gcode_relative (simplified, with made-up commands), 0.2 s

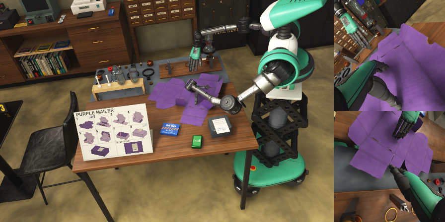R 582 -296 898, -3 -49 -87, 16 86 -48, 28, tips 56 104 75, 26 141 100, 4 153 102, -18 142 101, -39 120 89. L 517 40 816, 0 -2 -100, -13 99 -2, 96, tips 15 12 123, 21 -106 124, 4 -106 125, -13 -107 122, -28 -104 102. Base. Camera 82 1451 2069, 32 -66 -67, -94 -33 -12

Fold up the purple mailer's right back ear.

T1 G91 G1 X-0.1 Y-0.8 Z-25.9 A0.0 B0.0 C0.0 S27.5
T1 M100 (thumb) 1.4 -0.5 0.3
T1 M100 (index) -0.3 -1.9 1.5
T1 M100 (ring) 0.3 0.0 0.2
